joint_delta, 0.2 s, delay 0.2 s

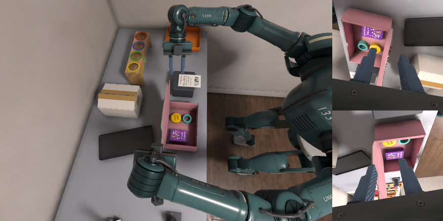R joints 99 29 -79 55 -63 92 -65, 588 -139 209, -3 54 -84, -99 -11 -4, 36. L joints 108 23 -95 34 -60 100 -75, 614 213 226, -2 -39 -92, 100 -2 -1, 36. Torso joints 257. Base. Camera 560 298 756, 9 -41 -91, -99 -11 -5

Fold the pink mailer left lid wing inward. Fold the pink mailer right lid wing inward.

R496453501395502495507500 L498487499479497501495500
